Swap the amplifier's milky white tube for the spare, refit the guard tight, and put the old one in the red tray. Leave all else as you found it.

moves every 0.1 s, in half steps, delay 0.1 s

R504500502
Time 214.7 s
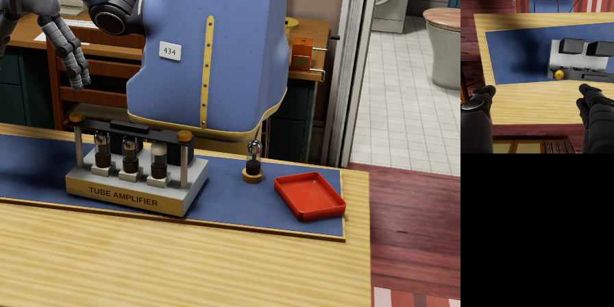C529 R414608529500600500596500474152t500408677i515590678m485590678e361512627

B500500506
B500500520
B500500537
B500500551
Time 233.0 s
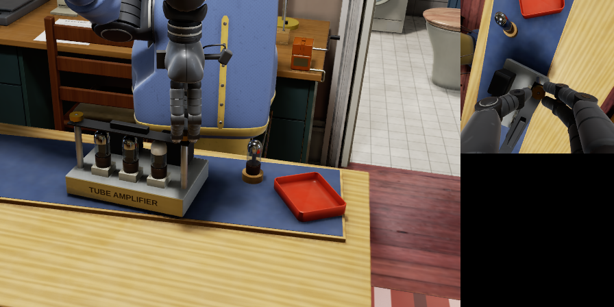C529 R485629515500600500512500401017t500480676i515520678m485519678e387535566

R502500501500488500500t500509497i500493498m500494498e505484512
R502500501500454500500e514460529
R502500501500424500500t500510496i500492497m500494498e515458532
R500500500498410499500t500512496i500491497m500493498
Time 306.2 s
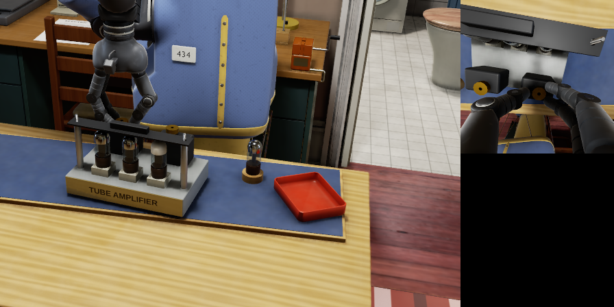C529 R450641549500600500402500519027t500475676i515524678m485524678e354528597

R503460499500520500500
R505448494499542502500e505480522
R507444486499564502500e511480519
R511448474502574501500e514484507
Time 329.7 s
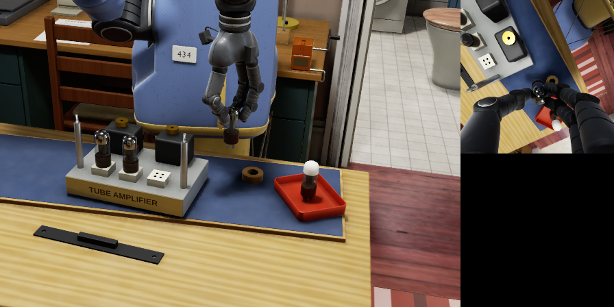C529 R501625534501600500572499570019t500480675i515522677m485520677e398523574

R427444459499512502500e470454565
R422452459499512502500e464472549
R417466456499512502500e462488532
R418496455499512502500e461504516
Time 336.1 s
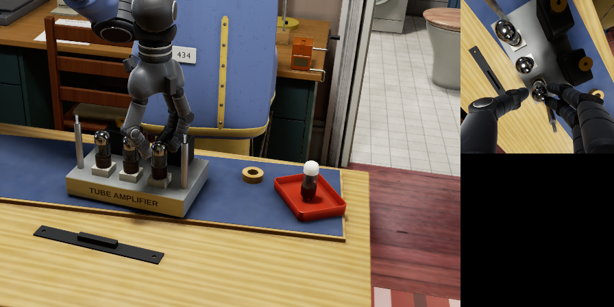C529 R471635517501600500572499569029t500474676i515526677m485525677e379529576

R471442459500480500500t500512497i500491498m500491498e511468528
R452478438499474502500t500499501i500500501m500501501
R440516423499472502500
R439546420500470500500
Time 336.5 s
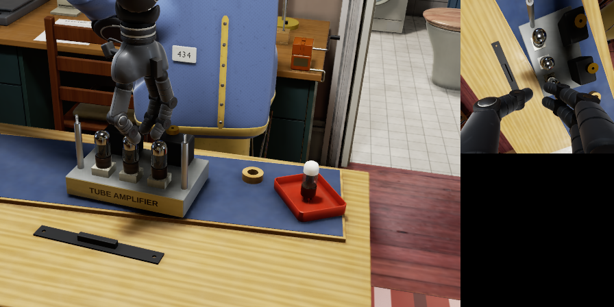C529 R462629504501600501559499581024t500476676i515523678m485523678e380526578

R444562425498470499500
R449572437497470501500e498528472
R456580445497472501500i500501500e491542464
R469580460497474501500e479560456
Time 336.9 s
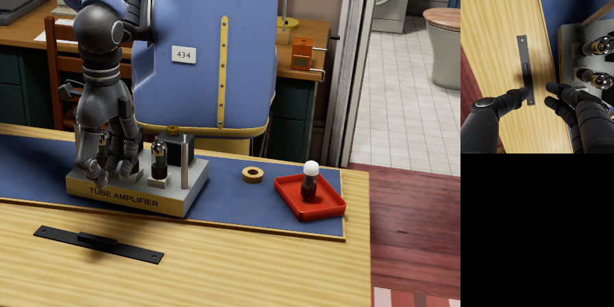C529 R450646488501600501537498593029t500474677i515525678m485525678e379534571

R478578471497478501500
R489562486497484501500
R497546496497490501500
R501526503497494501500
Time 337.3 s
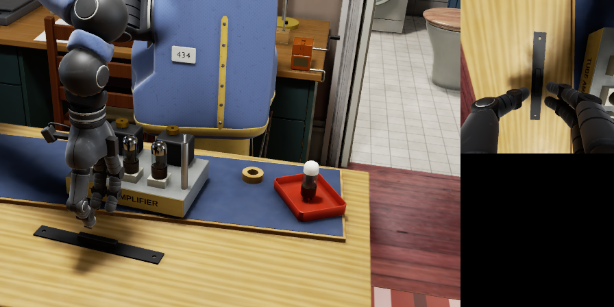C529 R447657485501600501527499596029t500474677i515526678m485525678e376542565

hold
hold
hold
R502514501t500504500i500496500m500496500
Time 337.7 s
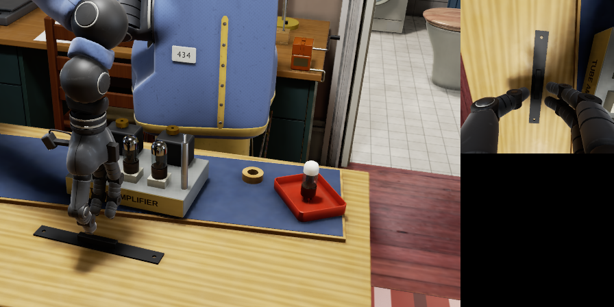C529 R447659485500600500526500596029t500474677i515526678m485525678e376543565

R500530500500502500500t500504499i500498499m500498499e488530483
R499542502t500503500i500497500m500497500e478548476
R499544502t500503499i500498499m500498499e484544479
R503538504t500506498i500495499m500495499
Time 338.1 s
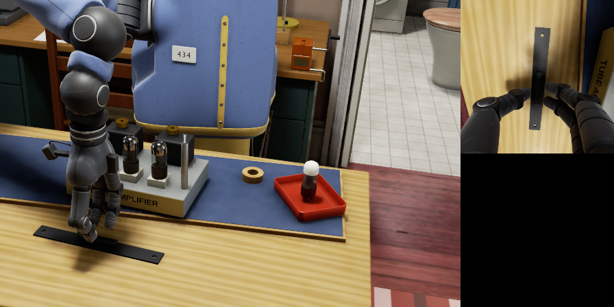C529 R447668485501600500527499596022t500478676i515522678m485522678e373551561

R503526504t500504500i500496500m500496500
R503514504
Ri500497501m500498501
Rt500503499i500498500m500498500
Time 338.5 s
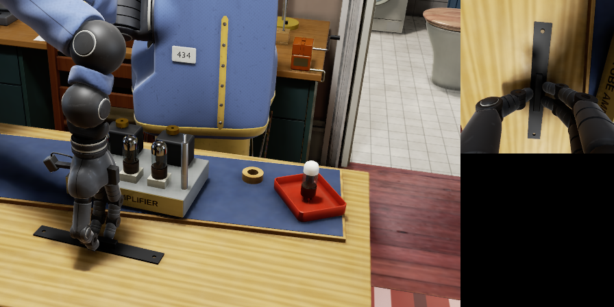C529 R447670485500600500527500596014t500481676i515518678m485518678e372553560

Rt500507498i500495499m500495499
Rt500511496i500493498m500492497
Ri500493498m500492497
Rt500510496i500493498m500491497
hold
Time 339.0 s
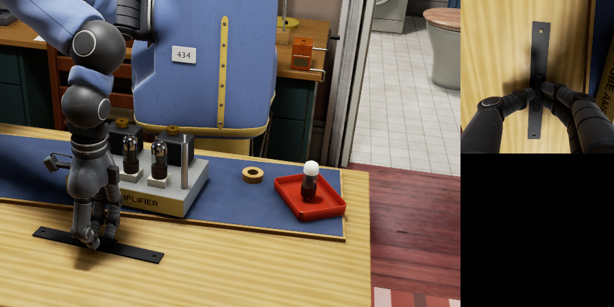C529 R447670485501600500527500596010t500484675i515516677m485517678e372553560

hold
R501482503
R502460505
R506434514
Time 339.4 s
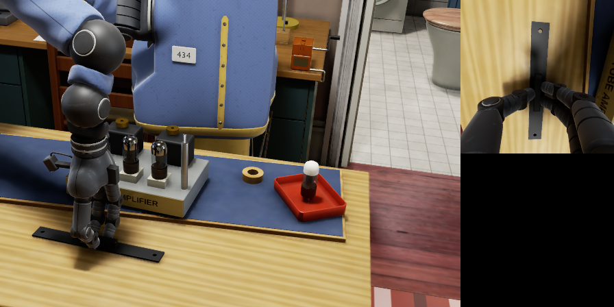C529 R447667485501600500527500596009t500485675i515516677m485516678e372551561

R509416527e503454530
R514408538e503446539
R516410548e500450540
R516416553e498454539
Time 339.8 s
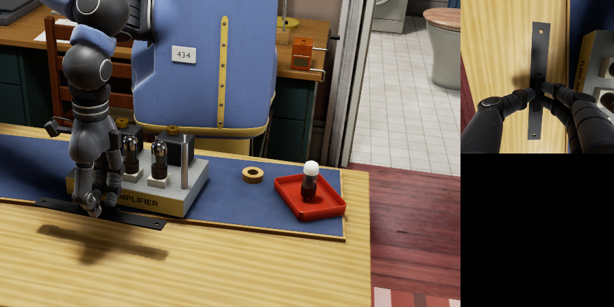C529 R449650491501600500527500596009t500485675i515516677m485516677e372541570

R516418557e497456541
R521422562e507442553
R522424567e514432561
R523428570e508442555
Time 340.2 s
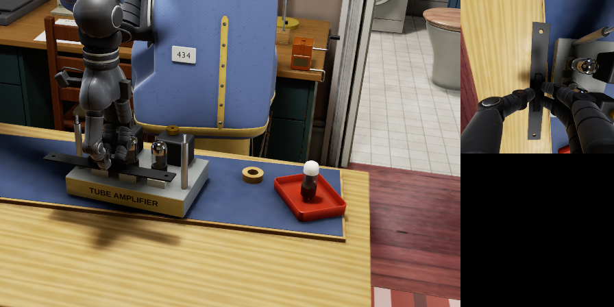C529 R452630505501600500527500596009t500485675i515516677m485516677e372529581

R522436572e498460548
R520456568e493474537
R519474561
R513500540
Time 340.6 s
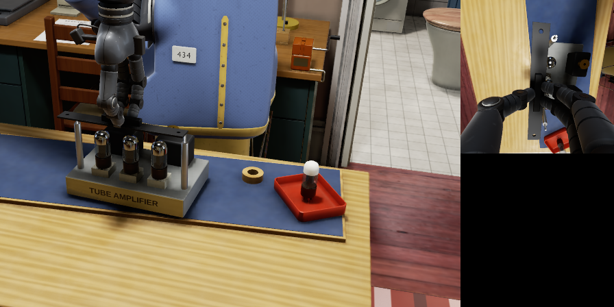C529 R456620518500600499528501596009t500485675i515516677m485516677e370522590

R509520522t500509497i500492497
R504520509
hold
hold
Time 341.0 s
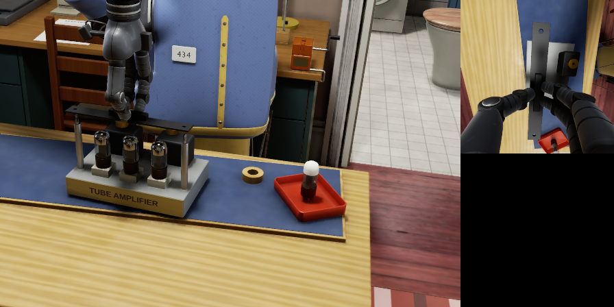C529 R457623522500600500527500596009t500485676i515516677m485516678e369523589

hold
hold
hold
R504504500
R505506498
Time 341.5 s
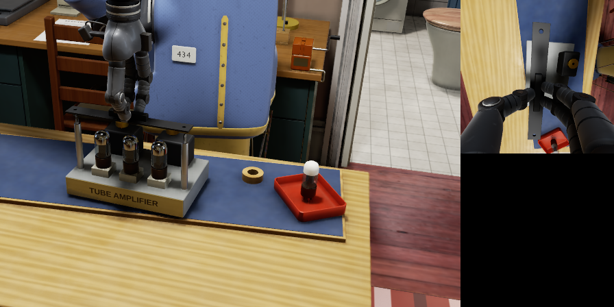C529 R457623522501600500527500596009t500485676i515516677m485516678e369524589

R505508498
R504510502
R503512504
R503510504
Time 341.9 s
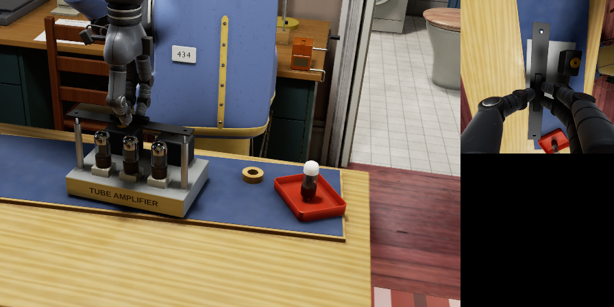C529 R458625522500600500527500596009t500485676i515516677m485516678e369525587

R503510504
R501512503
R502512501
R502512501
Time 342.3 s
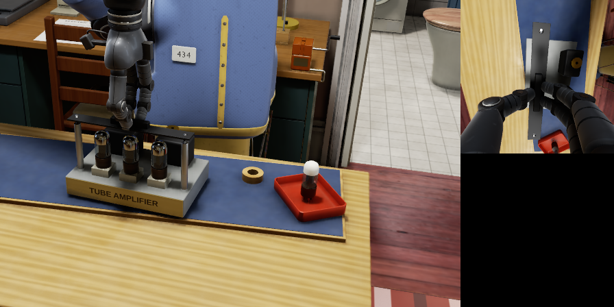C529 R458627522501600500527500596009t500485676i515516677m485516678e368526586

R503512504
R503512504
R503508504
hold
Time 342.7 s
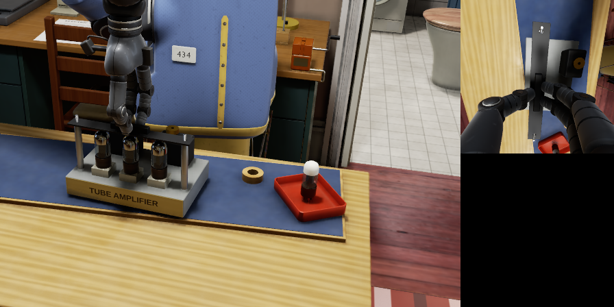C529 R458630522501600500527500596009t500485676i515516677m485516677e368527585

hold
R502502501t500506497i500494498m500495498
Rt500502499i500498499m500498499
Rt500499500i500501500m500501500
Rt500498500i500503500m500502500
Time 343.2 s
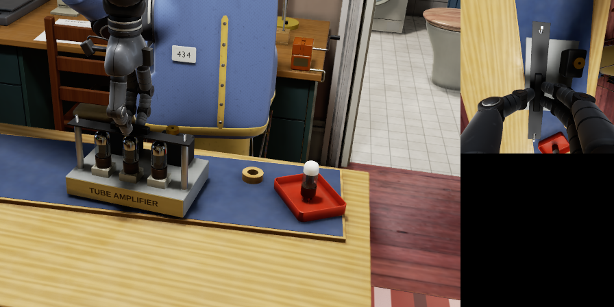C529 R458630522501600500527500596010t500483676i515516677m485516677e368527585

Rt500497500i500504500m500504500
Rt500496500i500504500m500504500
R503500504t500497500i500504500m500504500
Rt500497500i500502500e503494508
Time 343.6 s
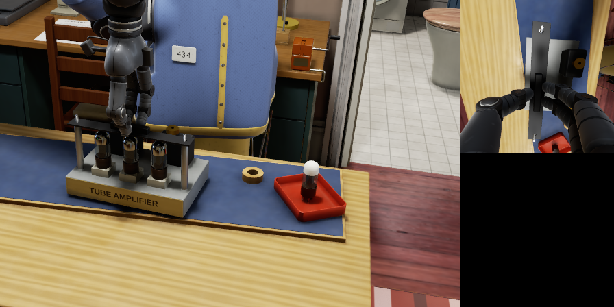C529 R458630522501600500527500596017t500480676i515520677m485520677e368527585

Ri500501501m500502501
R501498503t500494501i500505501m500505501
R502482501500496500500t500494501
R500464504500484500500m500504500
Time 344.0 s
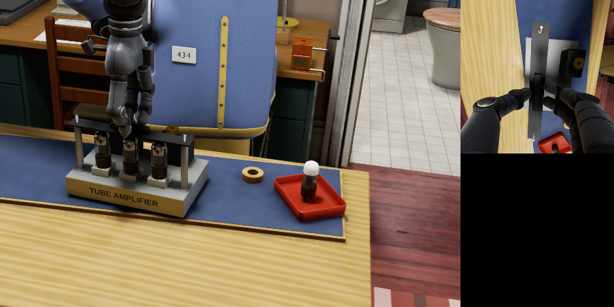C529 R458628522501600500526499596027t500475677i515524678m485524678e369526587

R497458519499458502500i500502500
R494462535497434501500t500499500e494468544
R490478547498424499500e483474547
R486494555500420500500e476484544
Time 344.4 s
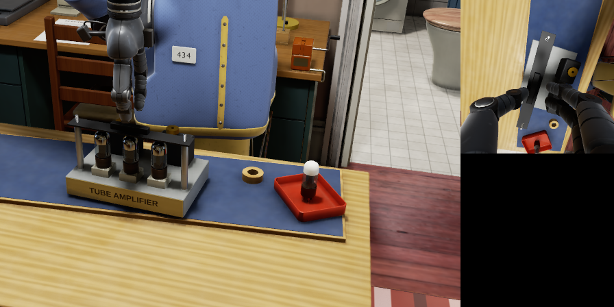C529 R456620528500600499484501599031t500472677i515526678m485526678e367520595

R486508555500420500500e474492539
R488514555500420500500e473494536
R488518555500420500500e472496533
R488524552500420500500e471506523
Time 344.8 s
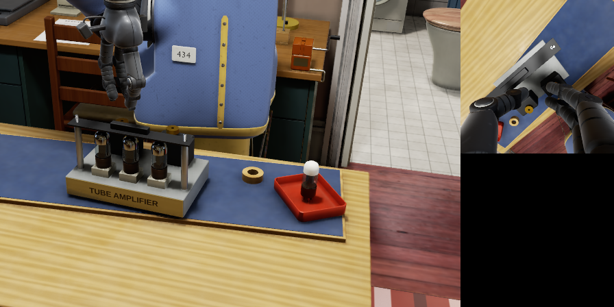C529 R453622538501600500436501577032t500472677i515526678m485526678e362519603

R489530548500422500500e460530500
R490538542500424500500e461534494
R494540530500434500500
R499536520502448501500
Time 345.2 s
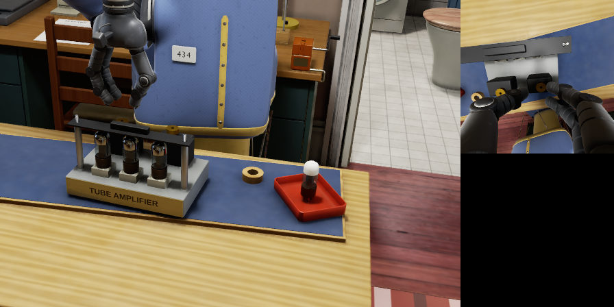C529 R450629547501600499405501530032t500472677i515526678m485526678e355524602

R502522510502470501500
hold
hold
R501500503
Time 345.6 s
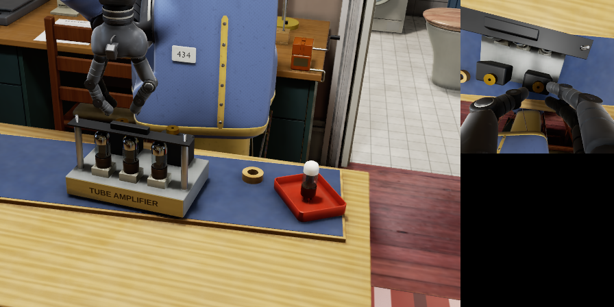C529 R450633549500600500401500511032t500472677i515526678m485526678e355525601

R501504503
R504520502
R504534500t500505500i500496500m500496500
R504538500i500495500m500495500
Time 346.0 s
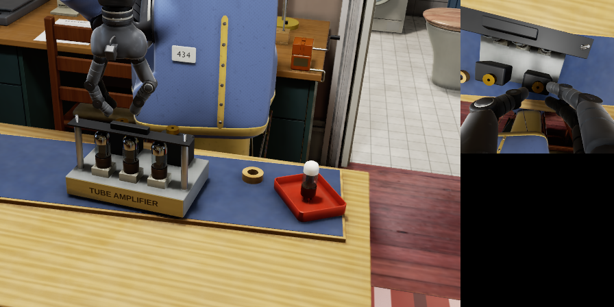C529 R450636549500600500401500512032t500472677i515526678m485526678e354526599

R504534502t500505500e496510491
R503520504t500503499i500498500m500498500
Rt500507498i500495499m500495499
Rt500503499i500498499m500499499
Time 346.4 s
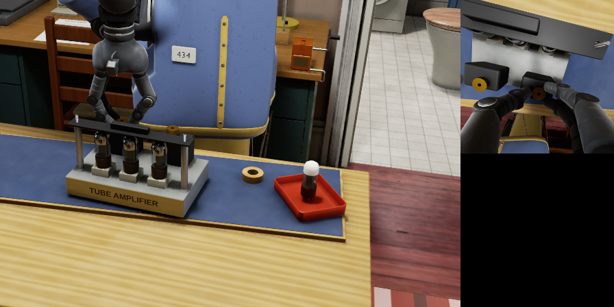C529 R450641549500600500401500512020t500479676i515521678m485521678e355527597

Rt500506499i500496499m500496499
Rt500508497i500493498m500494498
R502500501t500506498i500495499m500496499
Rt500506497i500493498m500495498
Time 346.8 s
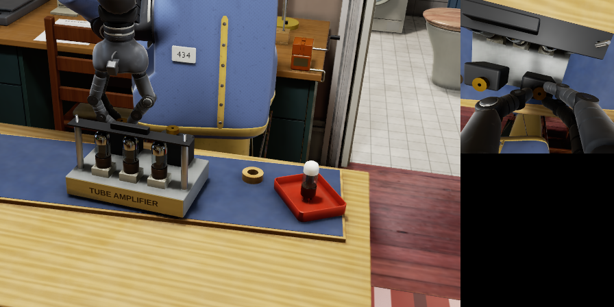C529 R450641549500600500401500512016t500481676i515520678m485519677e355528597

Rt500507497
Rt500508497i500492497m500494498
hold
R501498503
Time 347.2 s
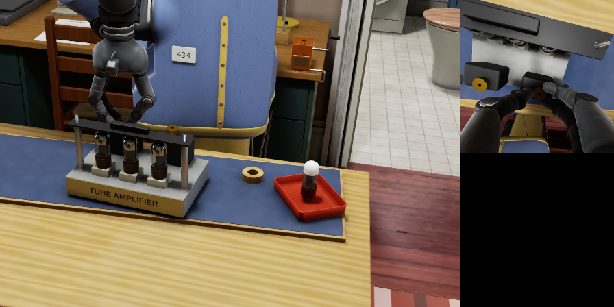C529 R450641549500600500401500512015t500482675i515520677m485519677e355528597

R502484501498496499500
R500464500498488499500
R494442495499468502500
R485428486499450502500e503468544
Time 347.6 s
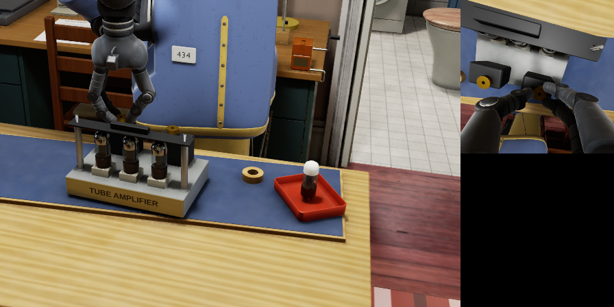C529 R450636548501600500400501505015t500482675i515520677m485519677e354525601

R471430472500442500500i500492498e500470545
R457438461500438500500t500510497i500491497m500493498e498476539
R447458449499438502500t500511496i500490497m500492498e499484529
R444476446499442502500t500512495i500489496m500491497e502490519
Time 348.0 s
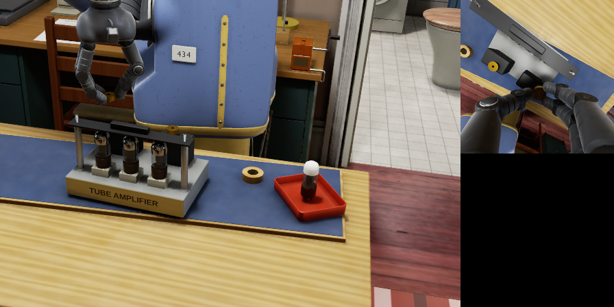C529 R442621541501600500408501462015t500482676i515520677m485518677e354520609

R450496453499450502500
R461510462499456502500
R476522477499468502500
R488526487497478501500
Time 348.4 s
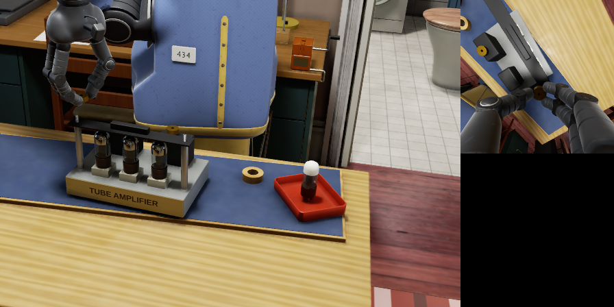C529 R431622531501600501428501430014t500482675i515519677m485518677e353521609

R497518496t500509497i500490497m500493498
R501508503499498502500t500507498i500492498m500494499
R503500504499500502500
R504500502m500494498
